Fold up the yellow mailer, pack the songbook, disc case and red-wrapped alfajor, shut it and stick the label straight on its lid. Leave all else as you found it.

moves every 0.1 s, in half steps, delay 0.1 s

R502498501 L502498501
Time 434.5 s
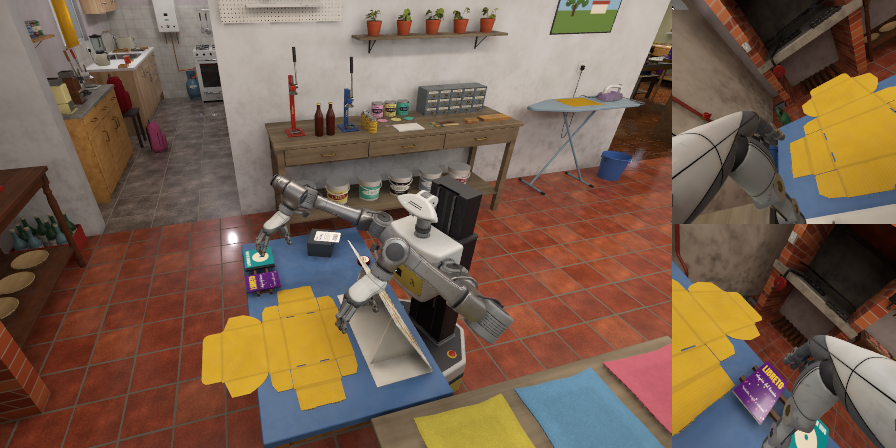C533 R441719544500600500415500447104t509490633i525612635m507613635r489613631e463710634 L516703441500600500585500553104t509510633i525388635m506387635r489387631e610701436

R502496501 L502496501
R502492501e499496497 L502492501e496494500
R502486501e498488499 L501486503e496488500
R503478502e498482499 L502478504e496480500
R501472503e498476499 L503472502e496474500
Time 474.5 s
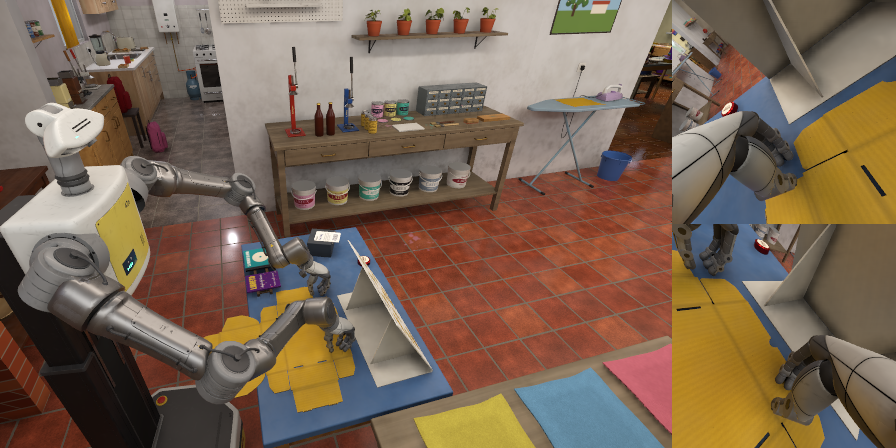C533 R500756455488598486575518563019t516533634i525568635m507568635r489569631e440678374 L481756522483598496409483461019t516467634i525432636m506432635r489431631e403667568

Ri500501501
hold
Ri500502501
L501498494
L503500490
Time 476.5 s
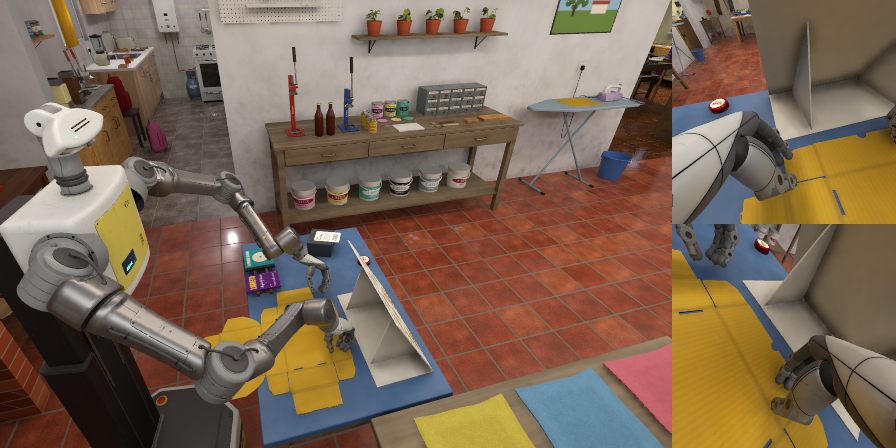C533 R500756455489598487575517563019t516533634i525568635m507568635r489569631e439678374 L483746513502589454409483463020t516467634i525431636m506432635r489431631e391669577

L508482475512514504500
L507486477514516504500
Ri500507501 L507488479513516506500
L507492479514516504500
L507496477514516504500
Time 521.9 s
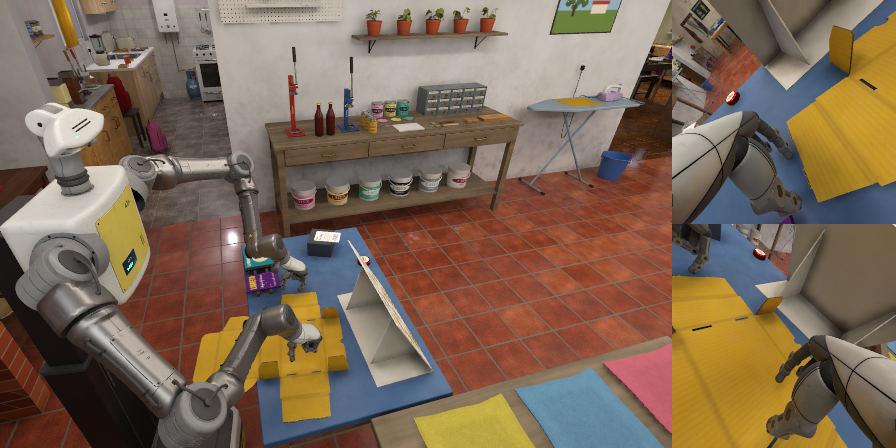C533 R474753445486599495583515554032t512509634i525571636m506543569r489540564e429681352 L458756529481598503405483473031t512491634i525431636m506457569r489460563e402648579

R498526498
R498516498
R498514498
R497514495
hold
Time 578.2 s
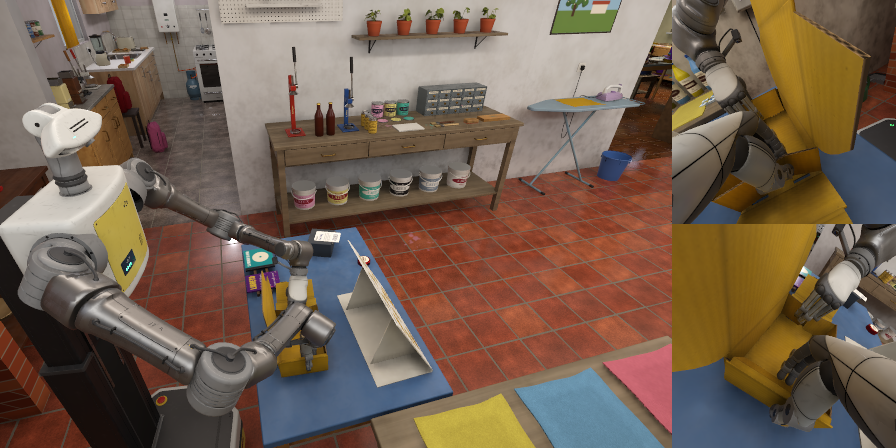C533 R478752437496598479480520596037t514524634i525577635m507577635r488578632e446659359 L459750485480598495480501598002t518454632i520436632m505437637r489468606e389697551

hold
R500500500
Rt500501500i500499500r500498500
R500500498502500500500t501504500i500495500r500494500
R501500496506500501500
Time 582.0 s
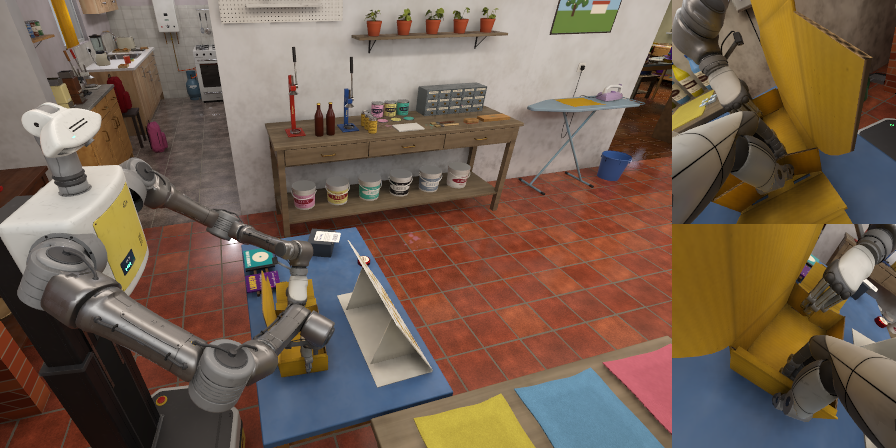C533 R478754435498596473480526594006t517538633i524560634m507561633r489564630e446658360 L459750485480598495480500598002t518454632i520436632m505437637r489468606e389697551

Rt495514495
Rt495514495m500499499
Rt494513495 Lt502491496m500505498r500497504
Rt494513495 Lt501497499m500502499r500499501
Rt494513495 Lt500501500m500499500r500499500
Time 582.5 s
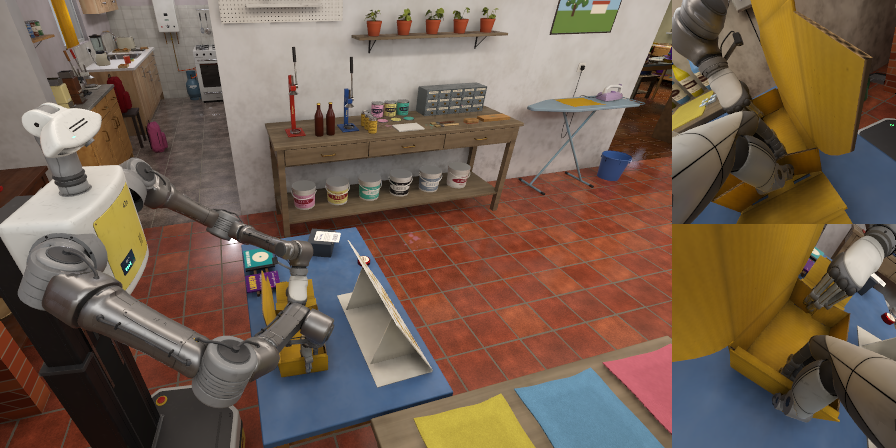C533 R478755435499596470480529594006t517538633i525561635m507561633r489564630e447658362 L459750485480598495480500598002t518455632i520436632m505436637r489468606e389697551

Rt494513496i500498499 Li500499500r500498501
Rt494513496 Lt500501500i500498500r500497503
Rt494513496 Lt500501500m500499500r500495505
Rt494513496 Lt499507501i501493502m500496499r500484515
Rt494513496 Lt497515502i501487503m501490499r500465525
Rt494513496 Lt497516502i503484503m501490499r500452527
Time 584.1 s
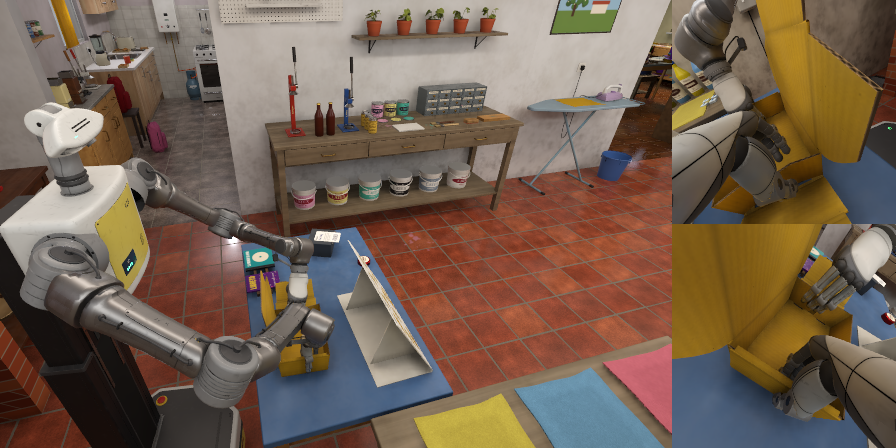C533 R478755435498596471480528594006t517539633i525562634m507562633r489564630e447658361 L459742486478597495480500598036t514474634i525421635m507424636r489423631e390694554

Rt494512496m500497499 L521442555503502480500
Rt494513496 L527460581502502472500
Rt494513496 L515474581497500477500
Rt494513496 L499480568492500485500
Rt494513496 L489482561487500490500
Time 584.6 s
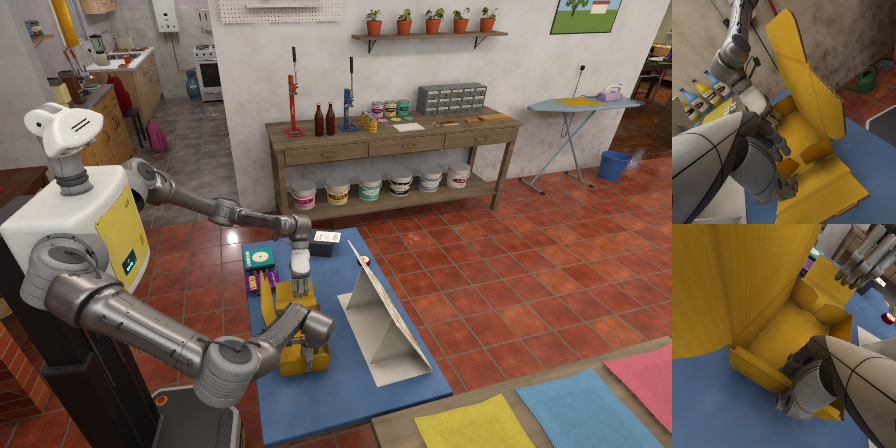C533 R478755435498596471480529594006t517539633i525561634m507561633r489564630e447658361 L464730502496600495481504598035t514474634i525423635m507424636r489423631e384688565

Rt494513495 L487484563485500490500
Rt494513495 L483494576477500491500
Rt494513495 L482508588469500492500
Rt494513496 L483528580467500493500
Rt494513496 L488542559469498494500
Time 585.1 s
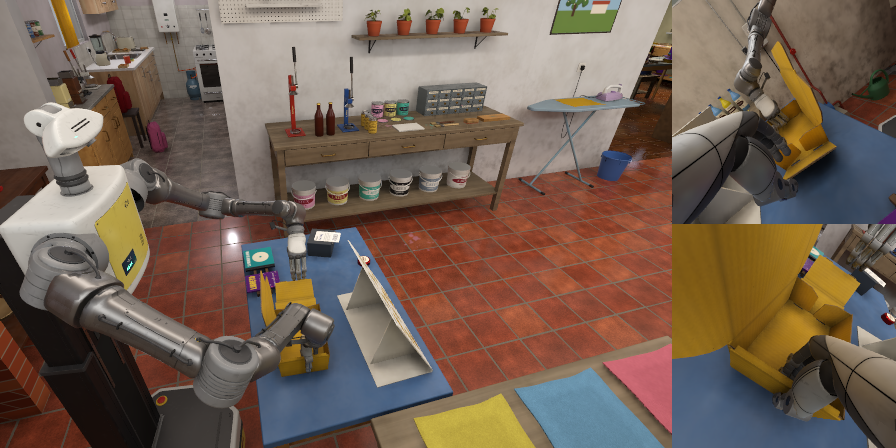C533 R478755435498596471480528594006t517539633i525562634m507562633r489564630e447658361 L461729521505597474482526595035t514474634i525423635m507424636r489423631e371688573

Rt494513496 L492532529480498495500
Rt494513495 L495512507494500499500
Rt494513495 L498500498
Rt494513495
Rt494513496 L498504498500500500500t500501500i500499500m500499500r500499500
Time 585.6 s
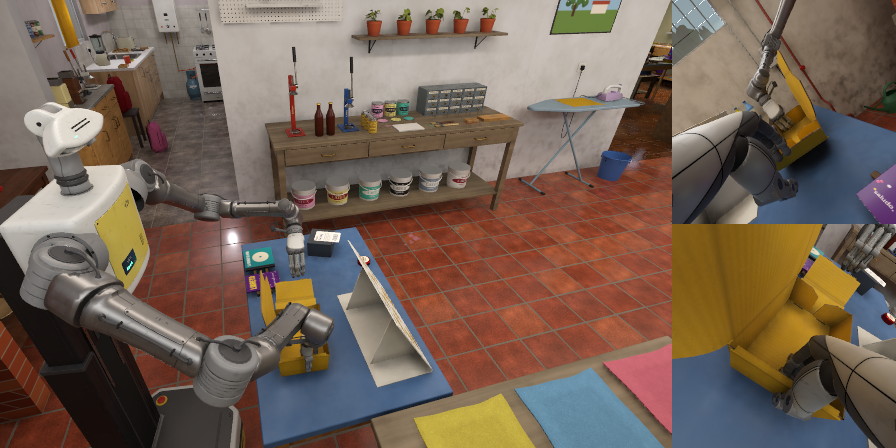C533 R478755435498596471480529594006t517540633i525562634m507562633r489564630e447658361 L460735526507593463482538591035t514474634i525424635m507424636r489423631e369690572

Rt494513496 L499528494492500499500
Rt494513496 L500548488482500496500t500501500
Rt494513495 L505540466482500496500
Rt494513495 L510518445486500498500m500499500
Rt494513495i499497500 L512506429496500499500
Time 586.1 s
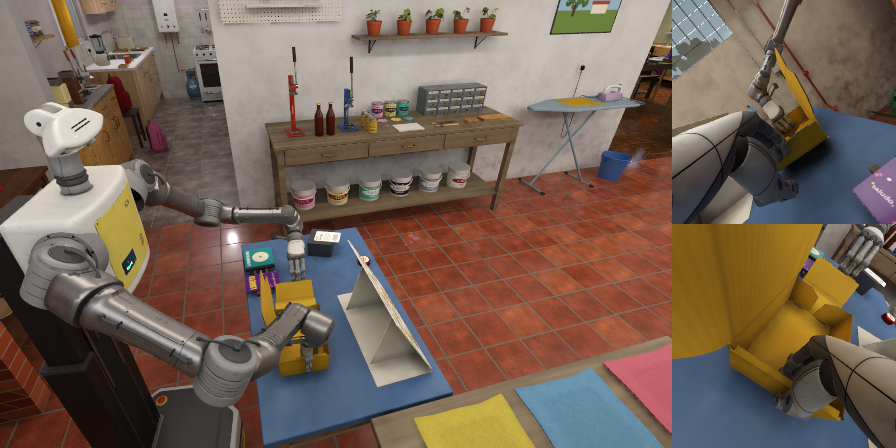C533 R478755435498595470480529594006t517539634i525562634m507561633r489564630e447658361 L461742522510588453483548586036t514475634i525423635m507425635r489422631e370696565

Rt494513495 L512502425504500501500m500497500
Rt494513495 L512498427506500501500
Rt494513496 L512496431506500501500m500499500
Rt494513496 L511494435505500505500m500500501
Rt494513496 L513492435505500509500
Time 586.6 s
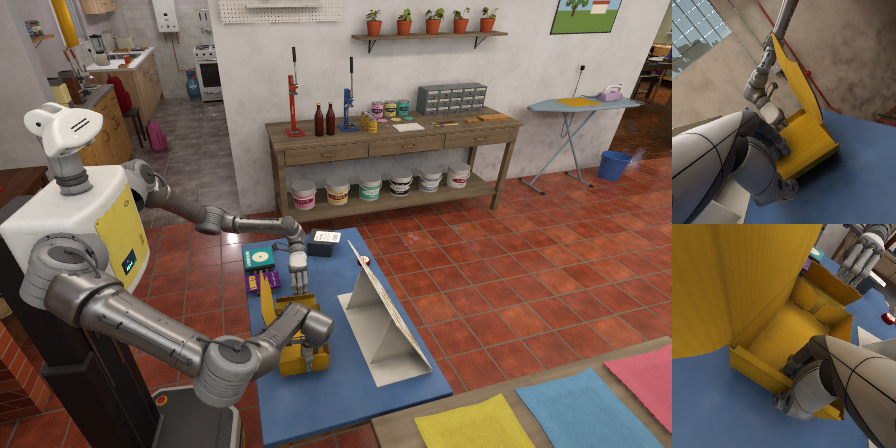C533 R478755435498596471480529594006t517539634i525562635m507562633r489564630e447658362 L464742504509589455483546587037t514475634i525423635m507422635r489422631e374699559

Rt494513495i500496498m499496499 L513496435504500513500m500501501
Rt494513495 L513500439506500513500
Rt494513495 L509506449514500514500
Rt494513495i499496499 L507510463522502513500
Rt494513495 L504516474529502510500
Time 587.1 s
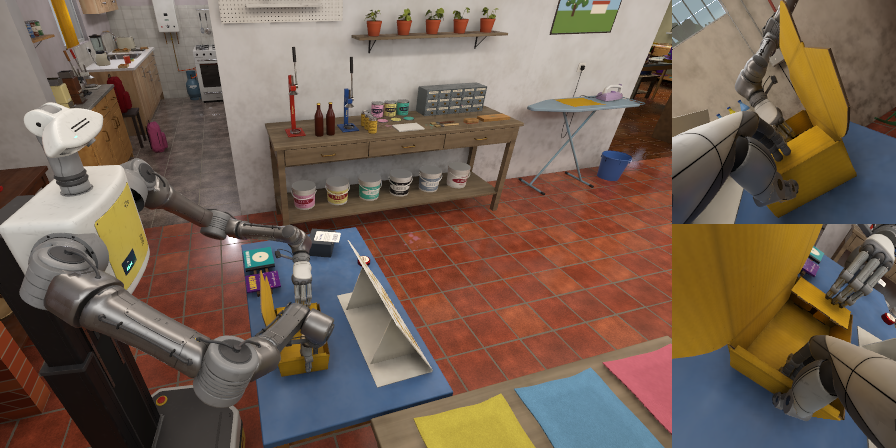C533 R478755435498596471479528594006t517540633i525562635m506561633r489564630e447658362 L467742489498593462478537591036t514475634i525423635m507423635r489422631e383698554

Rt494513495 L502520482535504509500
Rt494513496 L500522488537504507500
Rt494513496 L499522492537504507500m500499501
Rt494513496 L499520494538504505500
Rt494513495 L499518496538504503500
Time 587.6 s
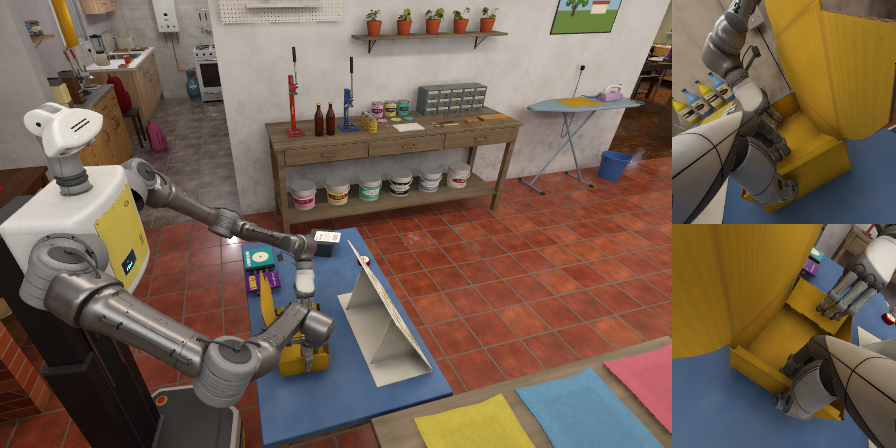C533 R478755435498596471479528594006t517539634i525562635m506561633r489564630e447658361 L468747487490599492480506598038t514476634i525423635m507422636r489422631e392694551

Rt494513495 L498522498538504501500
Rt494513495 L498522500534502501500m499501500
Rt494513496 L498514500522502499500
Rt494513496
Rt494513496 Lm500502499
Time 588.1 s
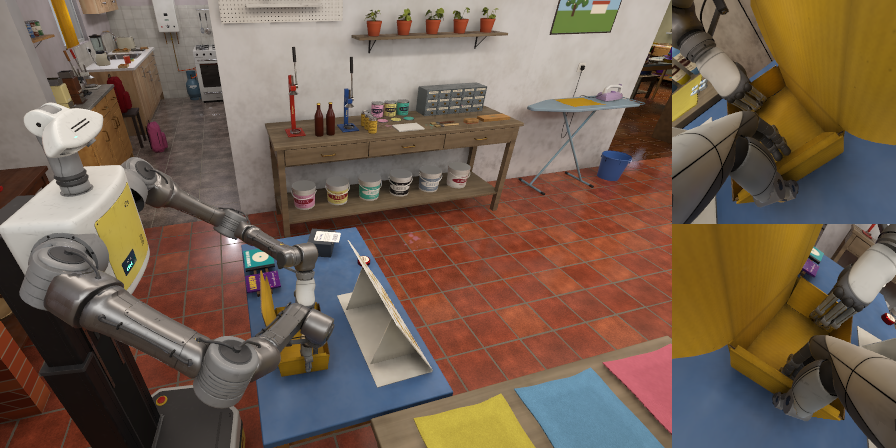C533 R478755435498596471479528594006t517540634i525562635m506561633r489564630e447658361 L468752487489598519483479596038t514476634i525423635m506422636r489422631e397693547

Rt494513495
Rt494513495 Lt500498500i500501500m501501499r500501500
Rt494513495 L498498502498500500500t501495500i500504500r500505500
Rt494513496 L497498504494498499500i500499500m501500500
Rt494513496 L497498504494498499500t501496500r500505500
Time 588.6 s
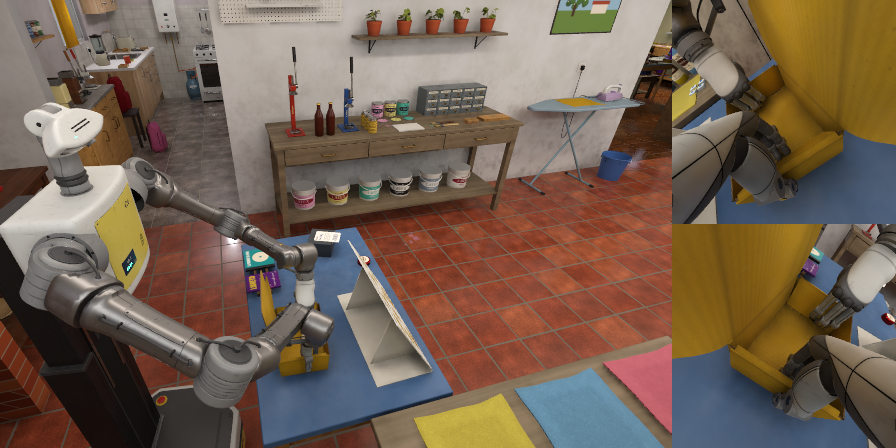C533 R478755435498596471479528594006t517540634i525562635m506561633r489564630e447658361 L468752487489598517482481597035t515473634i525423635m507422635r489425631e397693548

Rt494513496 L497498504494500499500t500494499i500504500m500502500r500501500
Rt494513495 L497498504494500497500t500494499r500502499
Rt494513495 L497500504494500497500t500493498i500506499m499503499
Rt494513495 L497500504494500499500t500492498i499506499m499503500r500502499
Rt494513495 L497498504494500499500t500492498i499506499m500503500
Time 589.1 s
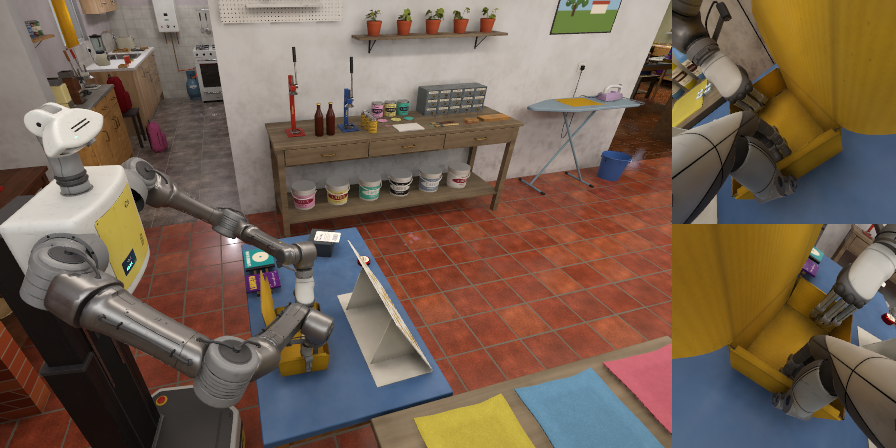C533 R478755435498596471479528594006t517540634i525562635m506561633r489564630e447658361 L468752488491599512482486597028t515469633i525425635m506424635r489426631e395694549

Rt494513495 L497498504494498499500t500491498i499506499m500503500
Rt494513496 L497498504494498499500t500491498i500507499m500503499
Rt494513496 L497498504494500499500t500490497i500507498m500504499
Rt494513496 L498498502494500499500t500489497i500508498m500504499
Rt494514495 L498498502494500499500t500489497i499508498
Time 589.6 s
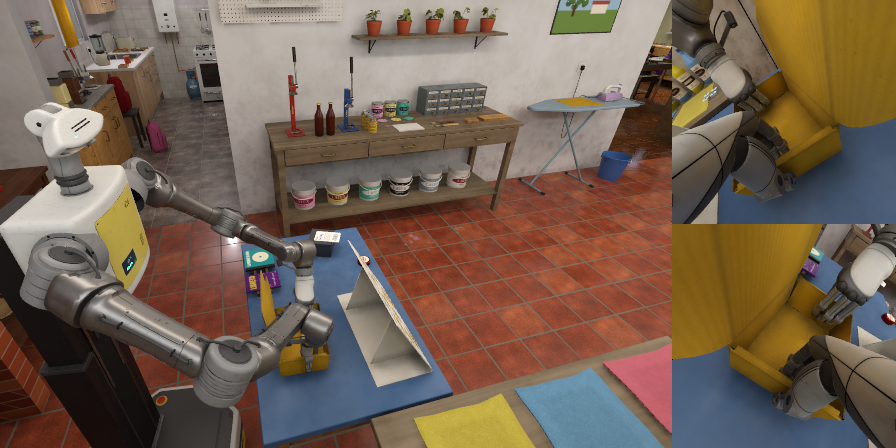C533 R478755435498596471479528594006t517539634i525562635m506561633r489564630e447658361 L468752489492599506481492598020t516465633i525429635m506428634r489427631e393694551

Rt494514495 L498498502492500499500t500488497m500503499r500501500
Rt494514495 L498498502492500497500t500487496i499508498m500503499
Rt494514495 L498498502494500497500t500486496i499508498m500503499
Rt494514495 L498498502494500499500t499485495i499509497m500503499r500501500
Rt494514495 L498498502494500499500t499485495i499509497m500503499
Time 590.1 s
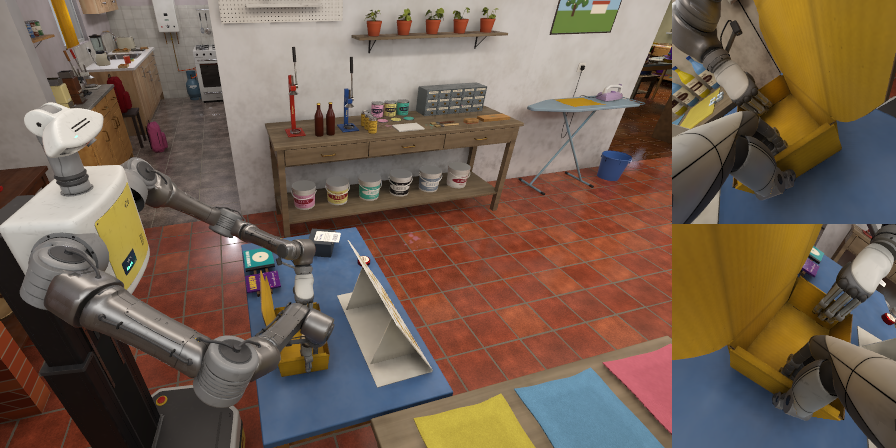C533 R478755435498596471479529594006t517539634i525562635m506561633r489564630e447658361 L467752490493600500481498598014t517461632i524432634m506431634r489428631e391695552

Rt494514495 Lt499485494i499510497m500503499r500502500
Rt494514495 L498496498t499485494i499510497m500504499
Rt494514495m500497499 Lt499484494i499511497r500502500
Rt494514495 Lt499483494i499512496r500502500
Rt494514495 Lt499481493m500504499r500502500
Rt494514495 Lt499480493i499513496m500505499r500502500
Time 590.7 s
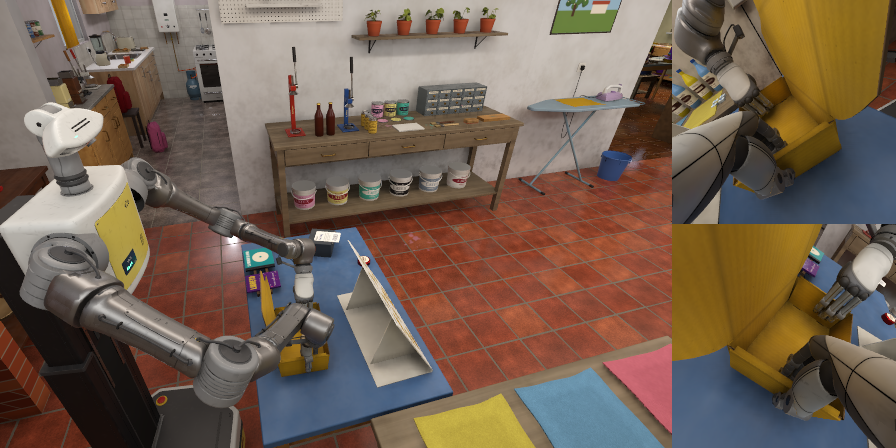C533 R478755435498596471479528594006t517539634i525562635m506561633r489564630e447658361 L467751490493600499481500598011t517460632i524433634m507432634r489431631e390695552

Rt494514495 Lt499480493r500502500
Rt494514495 Lt498479492i498514495m499505498r500502500
Rt494514495 Lt499479491i498514495m499506498r500502499
Rt494514495 L498500498504500501500t498482493i498512496m500505498
Rt494514495 L499504496514500502500t497484494i499510497m500504499r500501500
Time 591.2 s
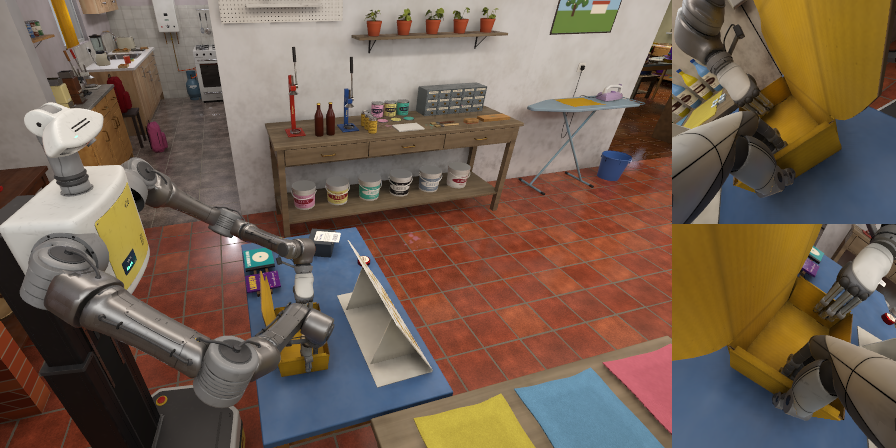C533 R478755435498596471479529594006t517539634i525562635m506561633r489564630e447658361 L467751490493600499481499598009t517459633i524435634m506434634r489433630e390695552

Rt494514495 L499508492523502505500t496487495i499509497m500502499
Rt494514495 L499512492529502506500t496488496i499507498m500502500
Rt494514495 L499518494529502506500t496488496m500501500
Rt494513495 L499522496527502506500t496488496i500505498r500501500
Rt494513495 L498518498522502505500t496487496i500505499m500500501
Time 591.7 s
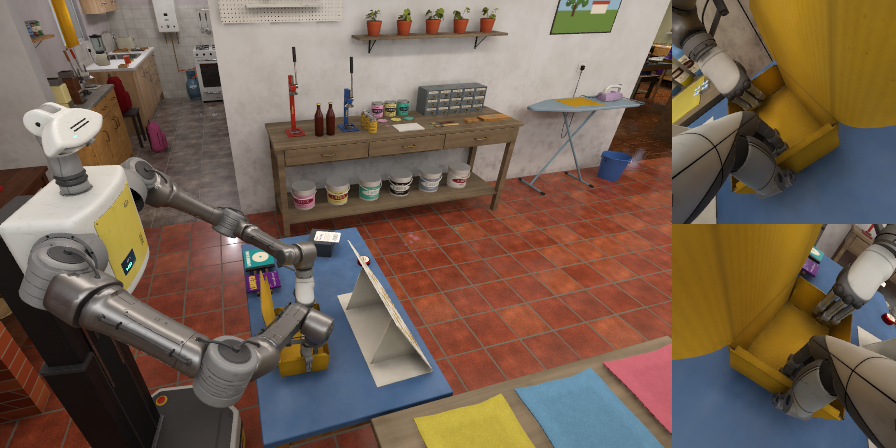C533 R478755435499596471479528594006t517540634i525562635m506561633r489564630e447658362 L467753489490598518482480596010t517461633i524436634m506435634r489434631e396693549

Rt494513495 L498512500t496487495i500504499
Rt494513495 Lt496486495
Rt494513496 L495508503502500500500t495486495m500501499
Rt494513496 Lt495487496i499504499
Rt494513495 Lt495487496
Rt494514495 L498498500500500500500t495487496
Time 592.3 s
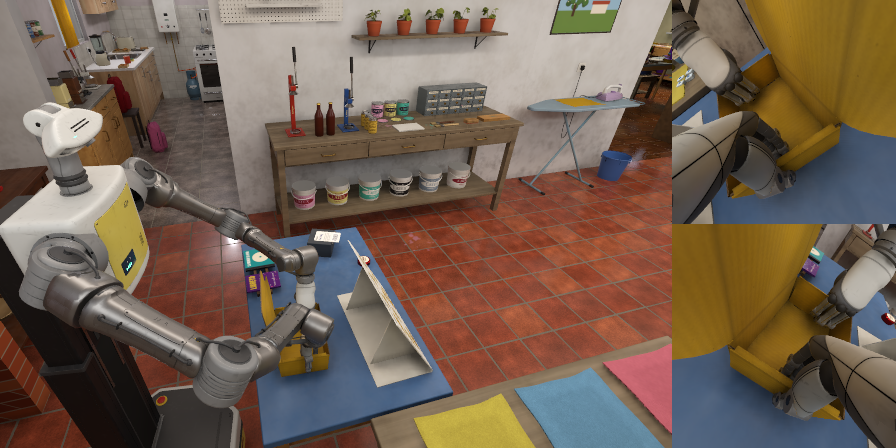C533 R478755435498596471479528594006t517539634i525562635m506561633r489564630e447658362 L468754489488595527483471594012t516463633i525435634m507434634r489435631e399692546

Rt494513495 Lt495487496
Rt494513495 Lt495487496
Rt494513495 L498500500t495487496
Rt494514495 Lt495487496
Rt494513496 L498498500t494487496
Rt494513496 Lt494486495
Rt494514495 Lt494486495
Rt494514495 Lt494487496i500505499
Rt494514495 Lt496492498i500503500m500501500
Rt494513495 Lt499499500i500501500m500501500
Rt494513495 Lt500501500i499500500m500499500r500499500
Rt494513495 Li500499500
Rt494513495 Li500498500m500498500r500498500
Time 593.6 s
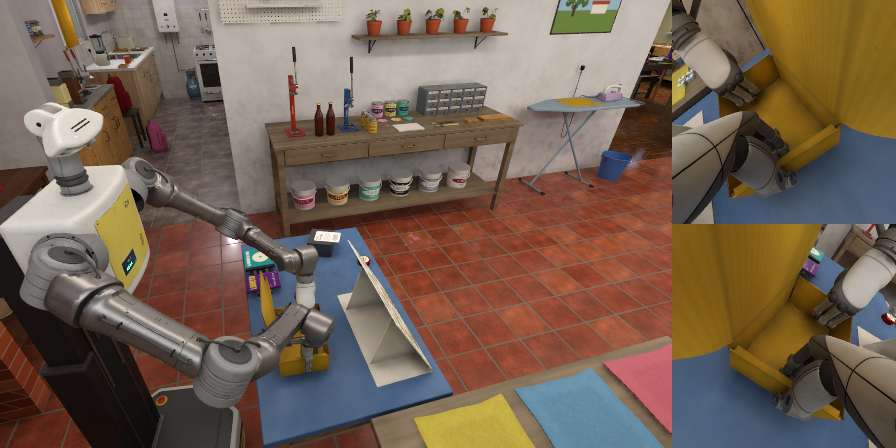C533 R478755435498596471479528594006t517539633i525562635m506561633r489564630e447658361 L468754489488596527483471594015t516464634i524434635m507433634r489434631e399692546

Rt494513496 Lt500500499m500498500r500498500
Rt494513496 Lt499504499i500496499m500496500r500496500
Rt494513496 Lt498511500i500491500m500492501r500491500
Rt494514495 Lt498511500i500488500m500491501r500491500
Rt494514495 Lt499507500i500489500m500493500
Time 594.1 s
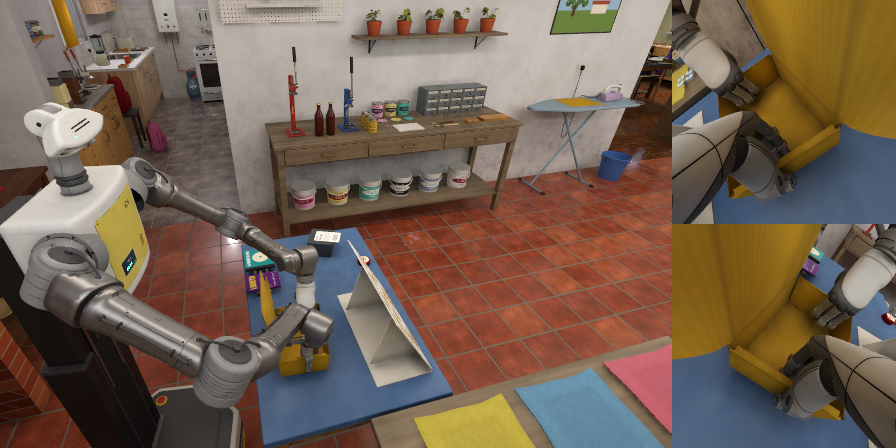C533 R478755435498596471479528594006t517539634i525562635m506561633r489564630e447658361 L468754489488596527483471594030t515471634i525426635m507426635r489427631e399692546

Rt494513495 Li500496500m500495500
Rt494513495 Li500502500r500499501
Rt494513495 Li500504501
Rt494513495
Rt494513495 Li500503500m500501500
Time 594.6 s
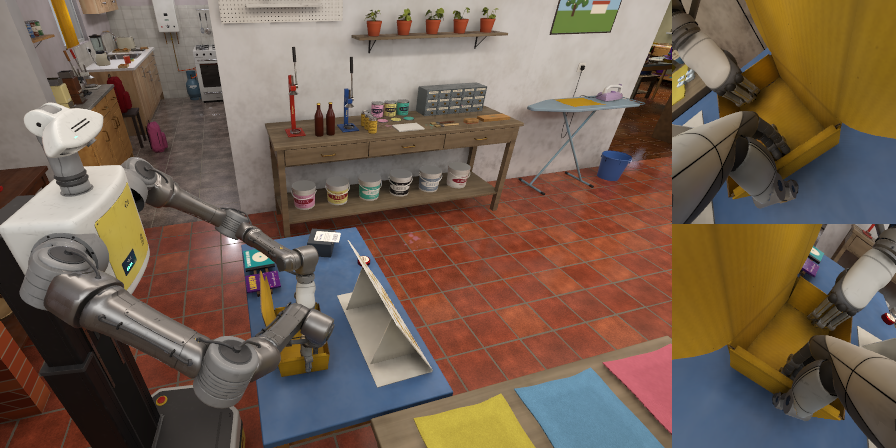C533 R478755435498596471479528594006t517539633i525562635m506561633r489564630e447658361 L468754489488596527483471594040t514476634i525421635m507419635r489422632e399692546

Rt494513496 Lm500503501
Rt494513496 L498496500494500499500i500503500
Rt494513496 L498488498482498499500m500503500
Rt494514495 L499480496472498498500
Rt494513495 L499472496466498497500
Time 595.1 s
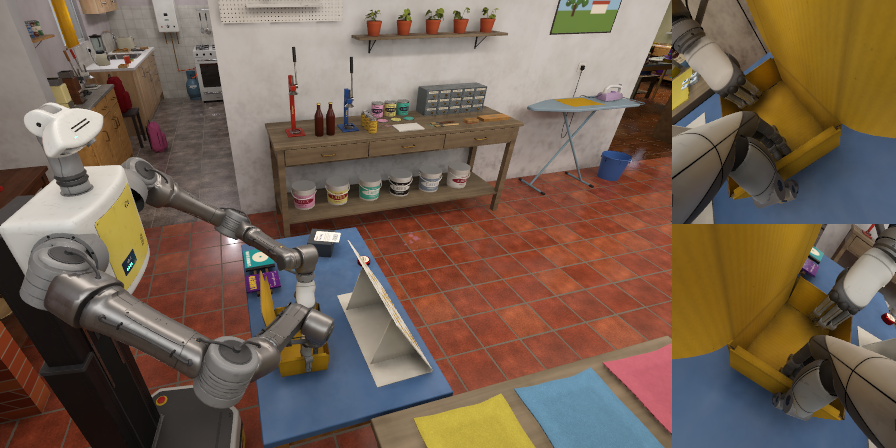C533 R478755435498596471479528594006t517539634i525562635m506561633r489564630e447658361 L468752488488597519482479596038t514476634i525423636m507422636r489422632e397693548

Rt494513495 L498470498464498497500
Rt494513495 L498474500464496497500
Rt494513495 L499480504466496497500
Rt494513495 L497482506466496495500t500499501i500499500
Rt494514495 L497482508464496495500m500502500
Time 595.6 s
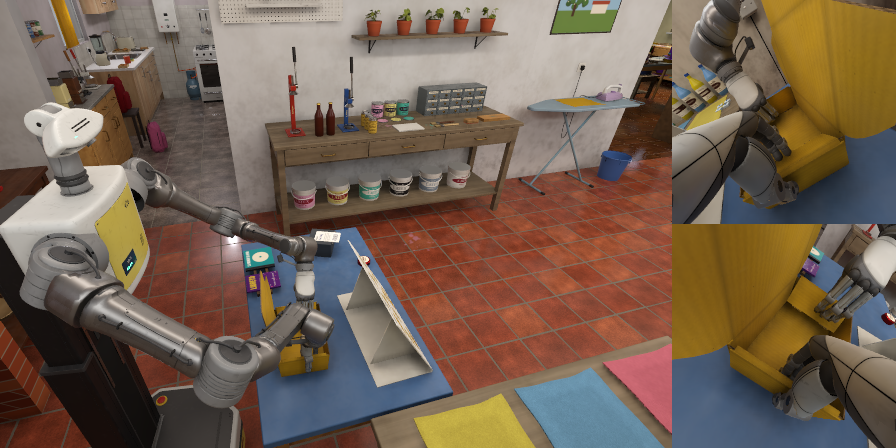C533 R478755435498596471479528594006t517539633i525562635m506561633r489564630e447658361 L468746487491599487480511597039t514478634i525424636m507422635r489422632e389695553

Rt494514496 L495482509465496493500t500497500m500502499
Rt494514496 L494484513469496492500t501496500
Rt494514495 L493488519473496490500
Rt494514495 L492492525479498489500t501496499
Rt494514495 L490498529489498490500m500499501
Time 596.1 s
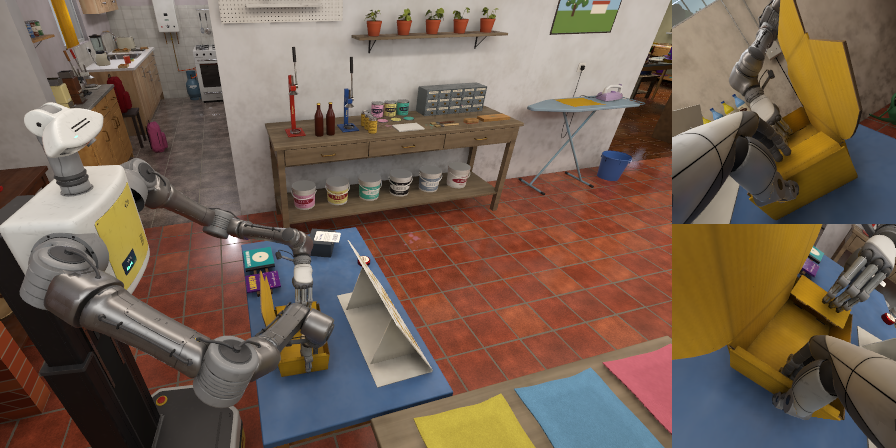C533 R478755435498596471479528594006t517539634i525562635m506561633r489564630e447658361 L467742490499591460478539589037t514476635i525423636m507424635r489422632e380699555

Rt494513495 L493500519497500494500
Rt494513495 L502500488503500505500
Rt494513495 L507502465512502512500t500501500
Rt494514495 L507506465522502513500
Rt494514495 L505510477531504510500
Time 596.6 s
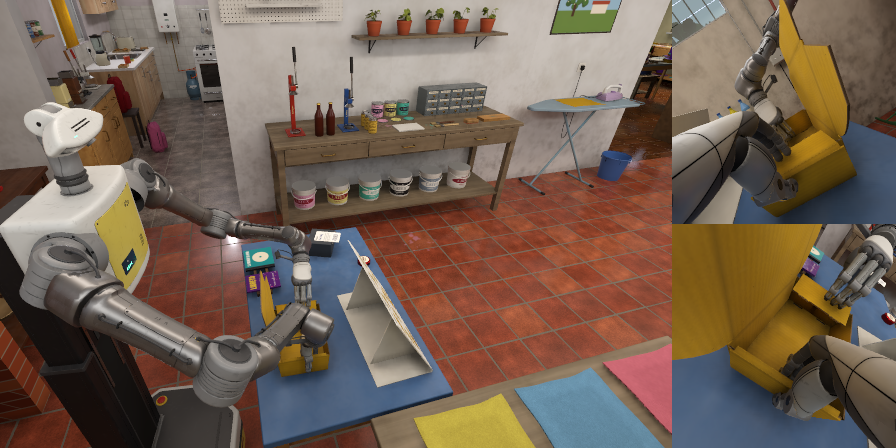C533 R478755435498596471479529594006t517539634i525562635m506561633r489564630e447658361 L467743489498592462478537590036t514475634i525423636m507423635r489422632e383698554

Rt494514495 L502514484533504509500t500501501
Rt494514495 L501514490533504507500
Rt494514495 L499514492532504504500
Rt494514495 L499514492532504502500t500499500
Rt494514495 L499516494534502503500m500499500
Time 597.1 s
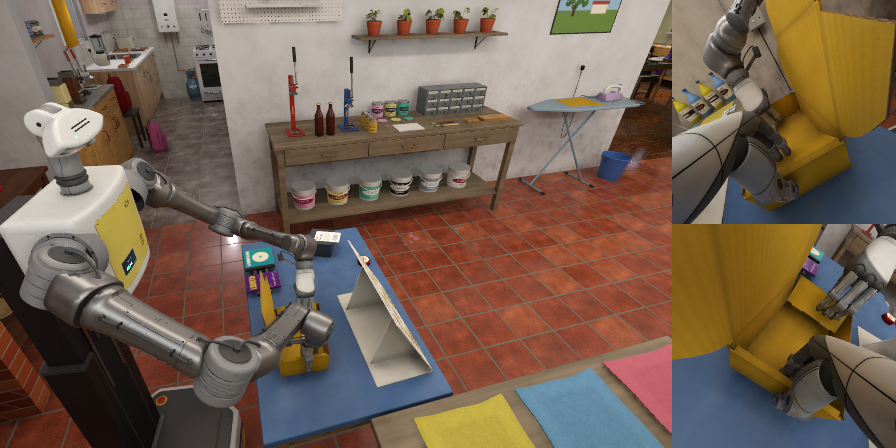C533 R478755435498596471479528594006t517539634i525562635m506561633r489564630e447658361 L468747487490599491480507598038t514477635i525423636m507423635r489422632e392694552

Rt494514495 L499518496534502503500t500498499
Rt494514495 L498520498534504501500
Rt494513495 L498518498528504500500
Rt494513495 L498510500516502498500m499501500
Rt494513495 L498502500504500499500m499501499
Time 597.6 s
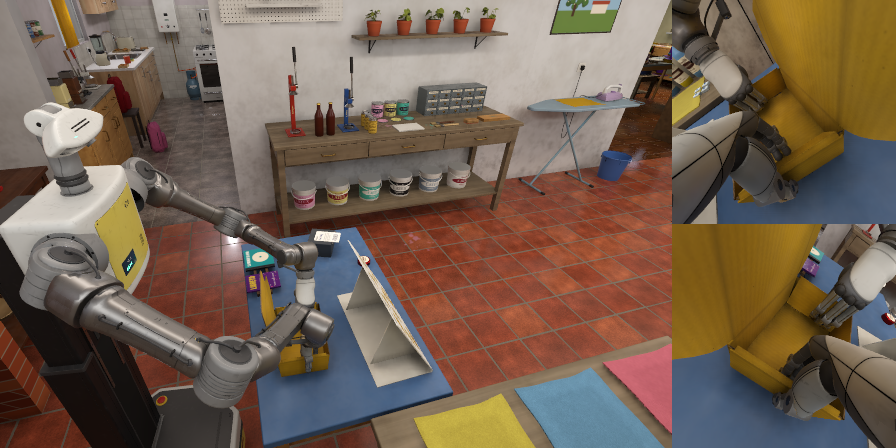C533 R478755435498596471479528594006t517539633i525562635m506561633r489564630e447658361 L468752487489598519483480596037t514475634i525423636m507422636r489422632e398692548

Rt494513496
Rt494513496
Rt494514495 Lm500501500
Rt494514495 Li500501499m501500500r500502500
Rt494514495 L498498502498500500500t501496500m501503500r500505500
Rt494513495 L497498504496500499500i500501500m500499500r500506500
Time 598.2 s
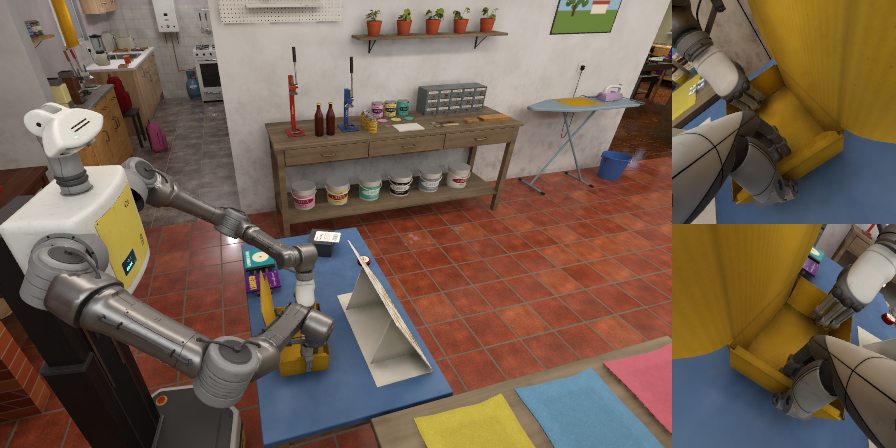C533 R478755435498596471479528594006t517539634i525562635m506561633r489564630e447658361 L468752487489598518482480596036t514475634i525423635m507422635r489424632e398692548

Rt494513495 L497498504494500499500i500499500r500506500
Rt494513495 L497498504494500499500t501497500r500501499
Rt494513495 L497498504494500499500i500502500m500501500r500501499
Rt494513495 L497498504494498497500t501487497i499508499m500504499r500502499
Rt494513496 L497498504494498497500t502478493i499514497m500507498r500504499
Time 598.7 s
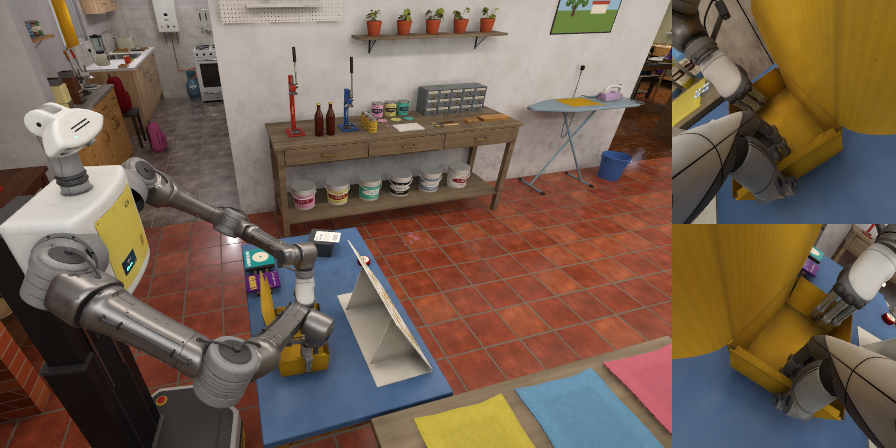C533 R478755435498596471479528594006t517539633i525562635m506561633r489564630e447658361 L468752488491599513482485597030t515470634i525425635m506423635r489426631e396693550

Rt494513496 L497498504494500499500t502475491i499514496m500507498r500505499
Rt494514495 L498498502494500499500t502477492i499512497m500507499
Rt495515495 L498498500494500499500t501481493r500503500
Rt495515495 L498496498492500499500t500482494i499508498m500504500
Rt495515495 L498496498492500499500t500482494i499509498m500503500r500502500
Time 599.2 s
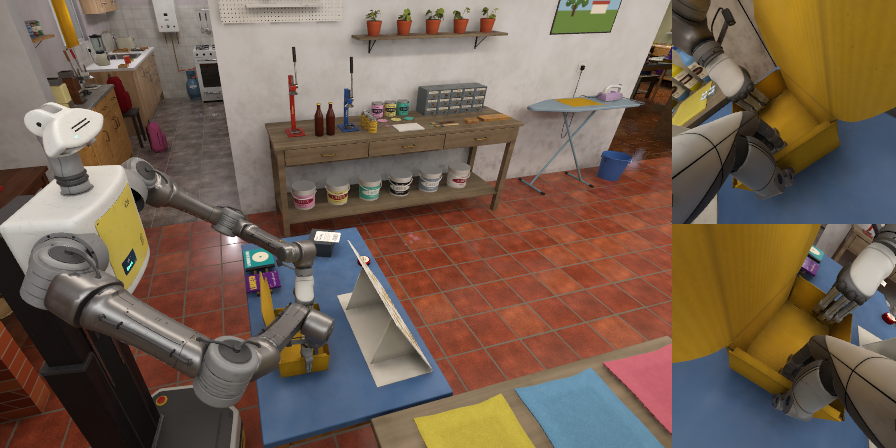C533 R478755435498595470480529594006t517538634i525561635m506560633r489564630e447658361 L467752489491599508481491598009t517459631i524435633m506433633r489432631e393693552

Rt495515495 L498498498494500499500t500482493i499510497m500503499r500502499
Rt495515495 L498498498494500499500t500481493i499511497m500504500r500502499
Rt495515495 L498498498492500497500t499481492i499512496m500505499r500502500
Rt495515495 L498496498492500497500t499481492r500501500
Rt495515495 L498496498494500499500t499481492i499511496
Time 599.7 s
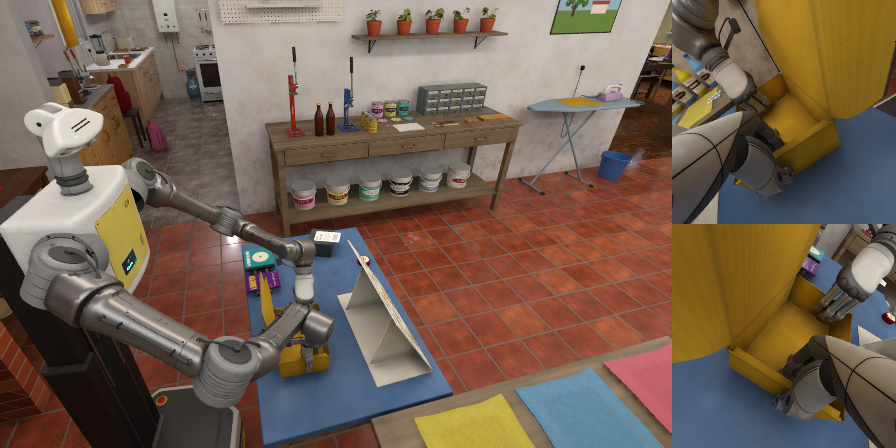C533 R478755435498595470480529594006t517538634i525561635m506560633r489564630e447658361 L467752490493600502481497598005t518457632i524437634m506436633r489435630e391694553

Rt495515495 L498496500494500499500t499481492r500501500
Rt495515495 Lt498481492m500504498
Rt495515495 Lt498481493i499512496
Rt495515495 Lt498482493m500505498r500502500
Rt495515495 Lt498481492
Rt494515495 Lt498481492i498513495m500506498
Rt494515495 Lt497481492r500502499
Rt494515495 Lt497481492
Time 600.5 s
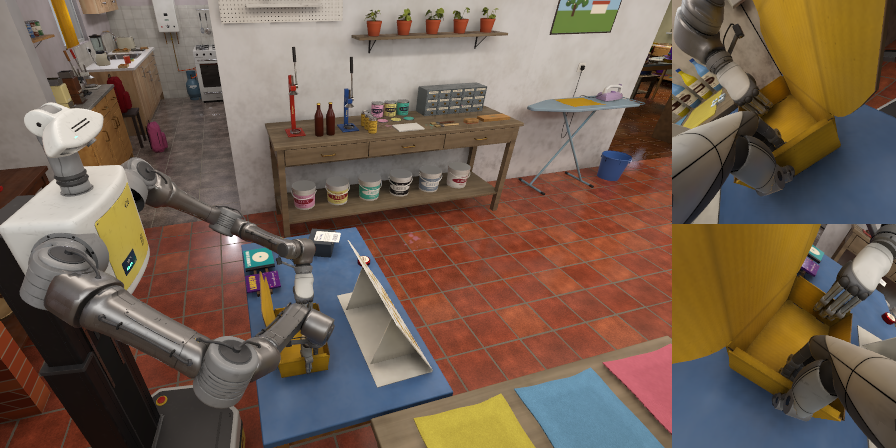C533 R478755435498596470480529594006t517538634i525561635m506561633r489564630e447658361 L467752490493600499481499598004t518457632i525437634m507436634r489436630e391694553

Rt494515495 Lt497481492
Rt494515495 Lt496482493i498511496
Rt494515495 L499500496508500501500t496486495i498510497m500505498r500501500
Rt494515495 L499506494520500505500t495488495i498508497m500504498
Rt494515495 L501510494525502506500t495489496
Rt494515494 L501514494527502506500t494490496i499506498m499503499
Rt494515494 L499518494527502506500t494490497i499505499m499501500
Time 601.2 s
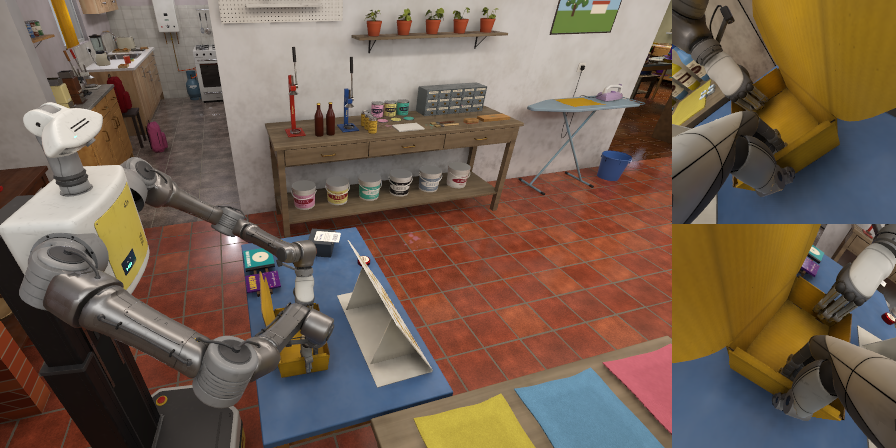C533 R478755435499596471480529594006t517539634i525561635m506561633r489564630e447658361 L467753489490598515482483597005t517459633i524438634m507437633r489437630e396692550

Rt494515495 L499520496526502504500t495488496i500504499
Rt494515495 L498514498518502502500t495488496i500504499m500501500
Rt494515495 Lt495488496
Rt494515495 Lt495488496i499503499
Rt494515495 Lt495488496
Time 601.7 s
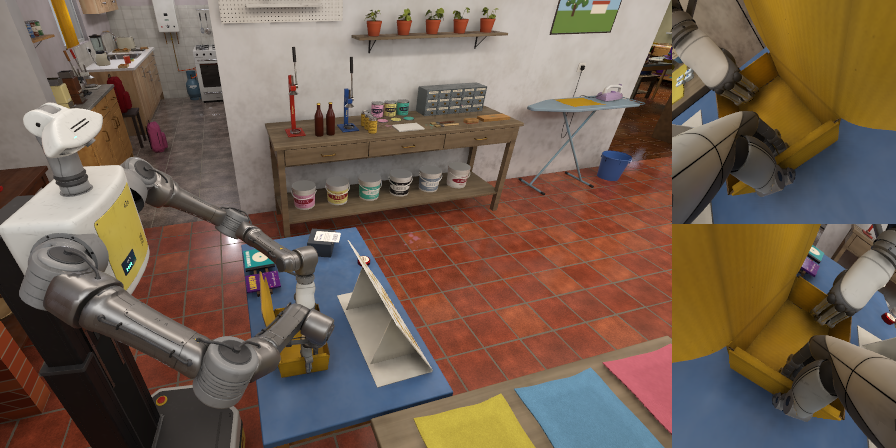C533 R478755435498596471479529594006t517539634i525561635m506561633r489564630e447658361 L467755489488595527483471594007t517460633i525437634m506437633r489437630e399691547

R498498500t494515495 L498498500t495488496
Rt494515495 Lt495488496
Rt494514495 Lt495488496
R498500502t494514495 L498500500t495488496m500502499
R498498500t494514495 L498498500t495488496i500504499
Rt494514495 Lt495488496
Rt494514495 Lt495488496
Rt494514495 Lt495488496
Rt494514495 Lt495488496
Rt497508497i500498499m500498499 Lt497493498i500502500
Rt500501500i500499500m500499500 Lt500499500i500501500m500501500
Rt500499500i500501500m500501500r500501500 Lt500501500i500499500m500499500r500499500
hold
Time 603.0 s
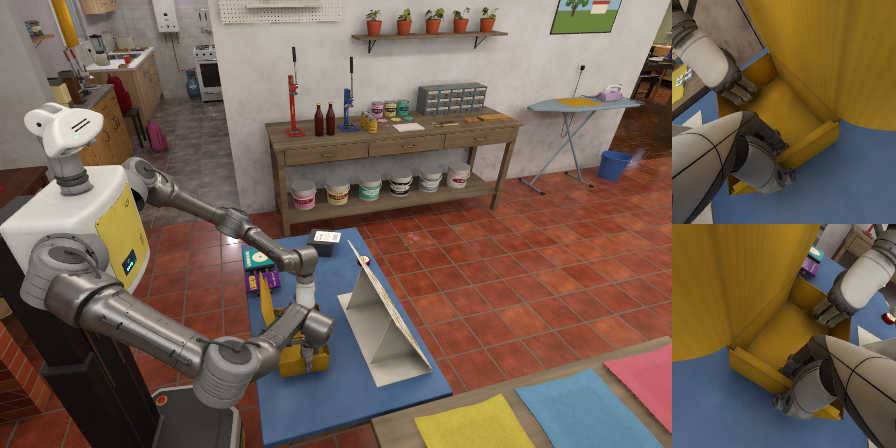C533 R478755435498596471479529594007t517539634i525562635m507562634r489564630e447658361 L467754489488595527483471594008t517460634i525437635m506437633r489437630e399691547

Rt500499500i500501500m500501500r500502500 Lt500500499i500499500m500498500r500498500
Ri500502500m500502500r500502500 Lt500501500i500499500r500498500
Rt500497500i500504500m500504500r500503500 Lt500502500i500497500m500497500r500497500
Ri500504500m500504500r500502500 Lm500498500
Rr500501500 Lm500499500
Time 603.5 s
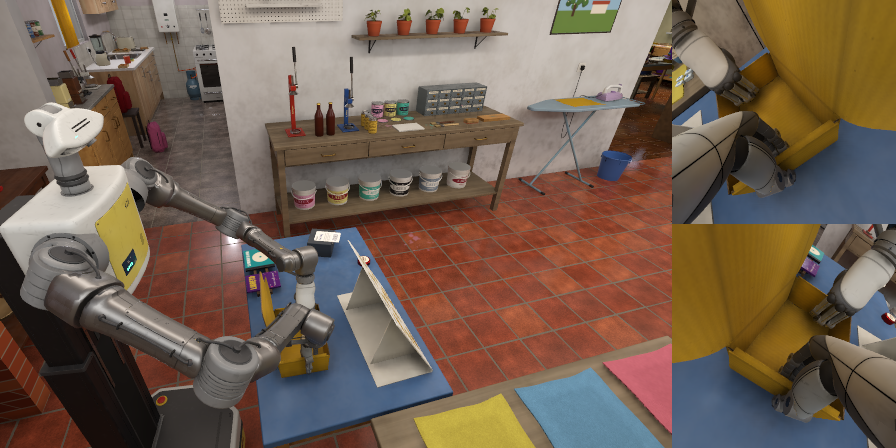C533 R478755435498596470479529594015t516535634i525566635m507566634r489567630e447658361 L467754489488595528483471594013t516463634i525433635m506433633r489434630e400691547

Rr500499500
hold
Li500501500
R498494500506500503500m500499500 L498494502494500499500m500501500
R496482499517502506500i500499500 L497486506482498499500
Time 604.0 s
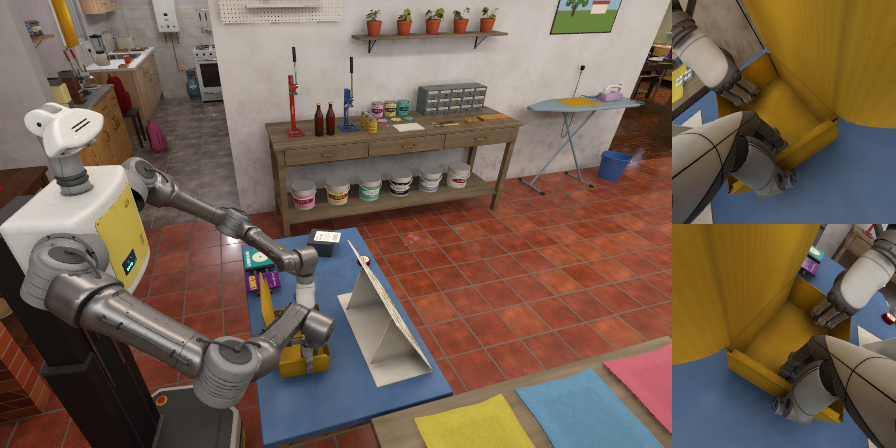C533 R478755435498596472479527594018t516534634i525568635m507568634r489567630e446658361 L468754489488596526483472595015t516463634i525432635m506433634r489433630e399691547

R496472499527504510500 L497476508472496500500
R498468498531504512500m500498500 L497470506466496499500
R500462498529502510500i500499500 L497462506468498500500
R500452500521502507500t500502499m500498499 L497454506478498499500t500503500m500499501r500499500
R496448497513502506500 L495448503486498500500i500499500r500499501
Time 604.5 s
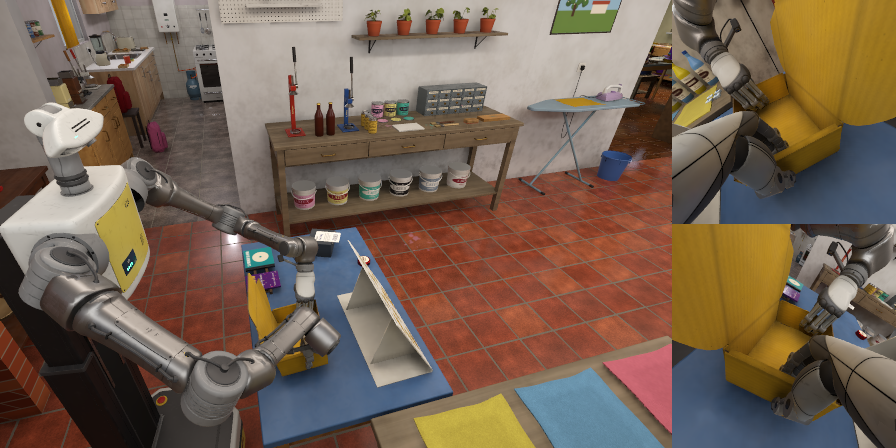C533 R478746436489599495480503598018t516533634i525567635m507567634r489567630e443659351 L467746490488599501481497598015t516464634i525433635m506433634r489433630e393691554

R491450491t501503499 L487450504t499503500m500499501r500499501
R484462484e499476478 L479462509m500499501r500499501
R477476477 L468478514
R477494477 L470496514
R486508486m500498499 L483508508
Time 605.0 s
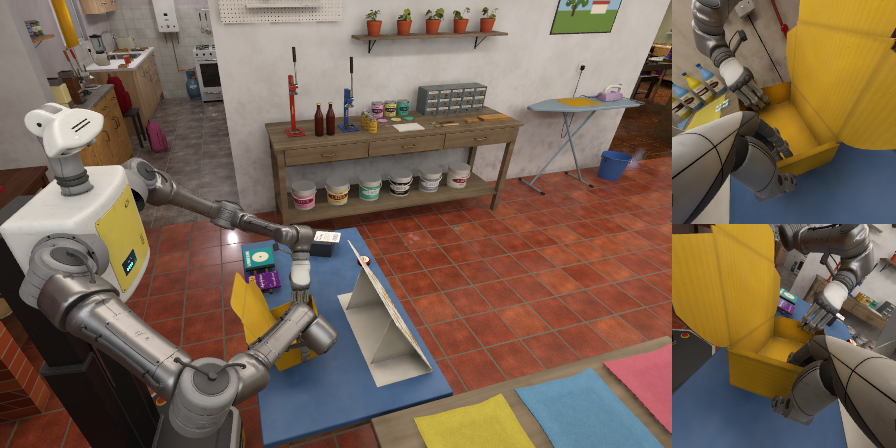C533 R474738432488599498481500598017t516535633i526569636m507568634r489568631e441654344 L462738492488599498480500598021t516467634i525430635m506429636r489429632e389690560

R497516494t500499500i499497499 L495516505
R501518496i499496499m499495499 L499518504i499502500r500503499
R501514496i499495498 L497516506i499503499m500505498r500504498
R499508496m499494498r500497499 L495512505i499504500
R497504495i499494498 Lm500506498r500505498
